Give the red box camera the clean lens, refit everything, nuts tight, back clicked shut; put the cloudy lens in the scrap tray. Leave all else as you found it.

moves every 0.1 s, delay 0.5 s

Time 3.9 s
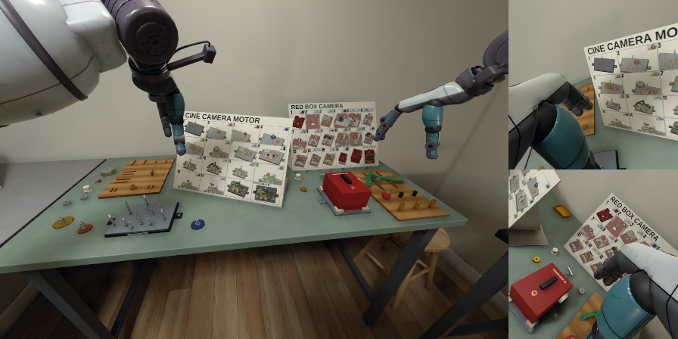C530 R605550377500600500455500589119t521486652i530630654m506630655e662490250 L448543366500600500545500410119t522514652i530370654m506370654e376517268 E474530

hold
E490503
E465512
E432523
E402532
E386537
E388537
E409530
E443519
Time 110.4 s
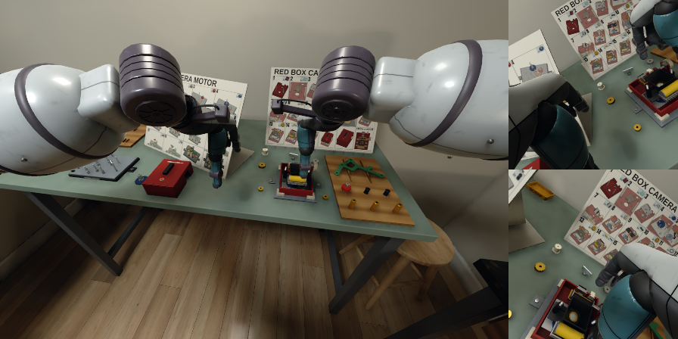C539 R533575358500600501515499599068t521498653i521618655m509554593e635526284 L482573348510599501474504404084t521513652i521371653m508446593e359551301 E509539

hold
R497507502 L501501500t500492502i500502501
R495515503 Lt500489502i500505502
R495519503 L501502500t500486502i500508502
R496519503 L501502500t500487500i500510501
R498517501 L501502500t500489500i500509500
R499515500e501505500 L501502500t500491500i500507499
R500514500 L501502499t500492499i500507499
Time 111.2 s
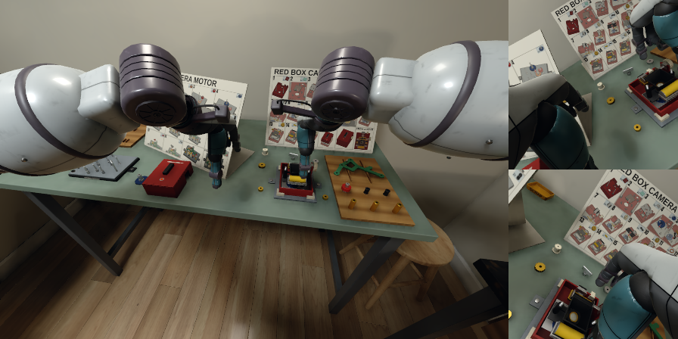C539 R532576359500600501515499599068t521498653i521618655m509554593e634527285 L482573348510599501474504404084t521513652i521371653m508446593e359551301 E509539

R500513500 L501501499t501491494i500509500
R500508500 Lt502489486i500510496
Lt502490483i501511491
L500500500t502493486i502510485
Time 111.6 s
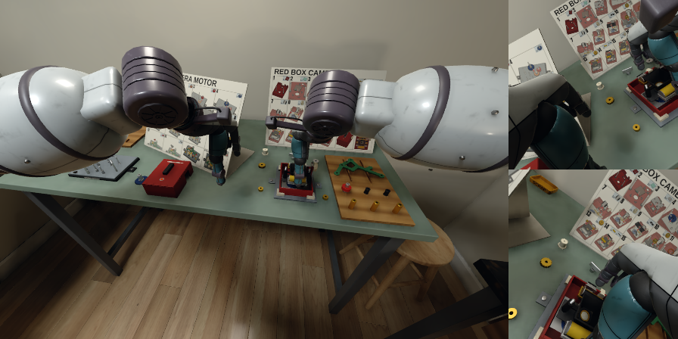C539 R530584360500600501515499599068t521498653i521618655m509554593e633532287 L482574348510599501474504404060t521496653i522384655m508446593e359551301 E509539

Lt501494492i503509484
Lt500493497i502509490
Lt500497498i500500501
Rt500502500i500499500 Lt500503500i500499499
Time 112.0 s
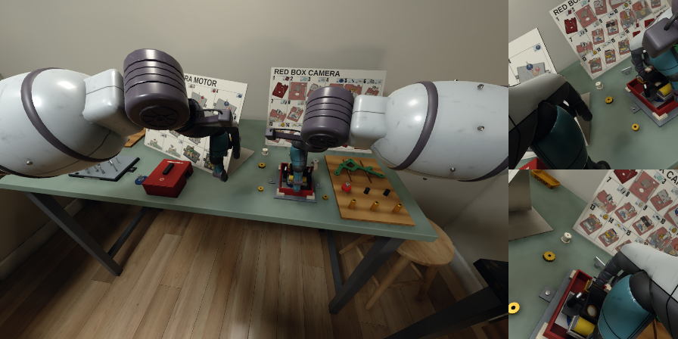C539 R530590360500600501515499599068t521498653i521618655m509554593e633534287 L483575348510599501474504404043t523483648i522395654m508446593e359551301 E509539

Rt500505500i500496500 Lt500501500i500501498
Rt500509500i500492500 Lt500499500
Rt500510500i500490500 Li501504499
Rt500501500i500499500 Li500501500
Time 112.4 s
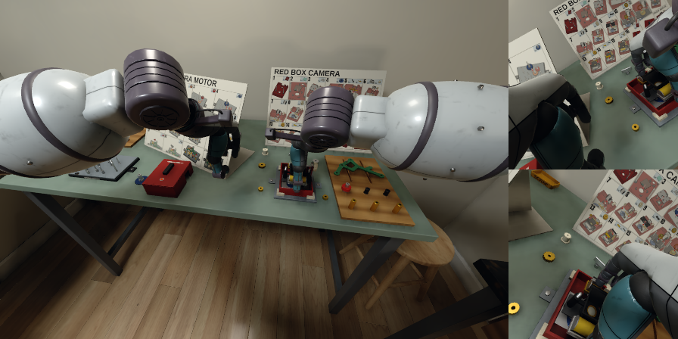C539 R530590360500600501515499599068t521498653i521618655m509554593e633534287 L483575348510599501474504404027t524474634i525408636m508446593e359551301 E509539

Rt500505501i500496501m500500497 Lt500496499i500504499m501500498
Rt500512501i501490501m500499496 Lt500499500i500502500m501500500
Rt500515501i501486501 Lt500499500i500502500m500500499
Rt500515500m500500496 Lt500502501m500500501
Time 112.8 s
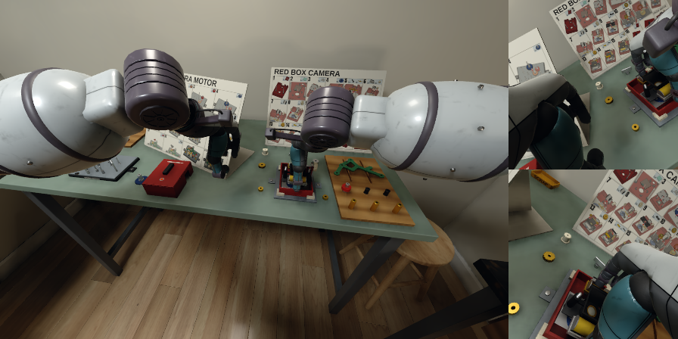C539 R530590360500600501515499599061t522503654i522614655m509554593e633534287 L483575348510599501474504404026t524474633i525410635m508446593e359551301 E509539

Ri501487500m500500496 Lt500500501
Rm500500496
Rm500500496 Lt500499500
Rm500500496
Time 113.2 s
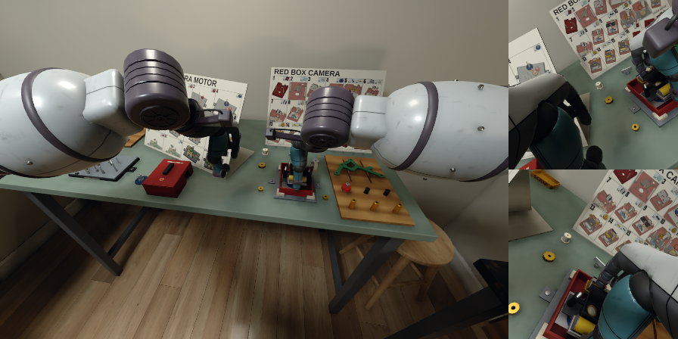C539 R530590360500600501515499599057t522505654i521611656m509554590e633534287 L483575348510599501474504404021t524471633i525413635m509446592e359551301 E509539

hold
R500496500m500501497
R500488500
R500480500
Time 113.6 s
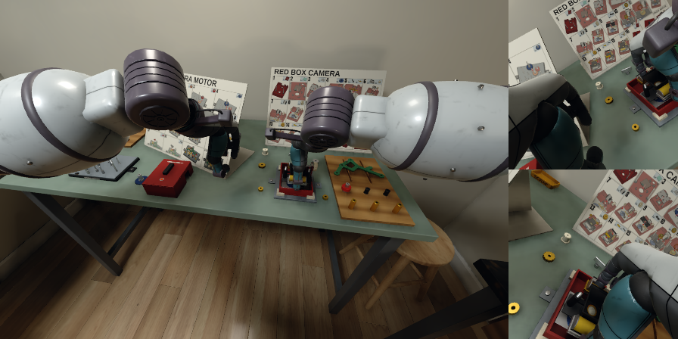C539 R530590360500600501515499599055t521506654i522610655m509553586e633534287 L483575348510599501474504404021t524471634i525413635m509446593e359551301 E509539

R500478500t501514500m500501498e500487499
R500477500e500486499
R500475500e498486500
R509476499e506490493
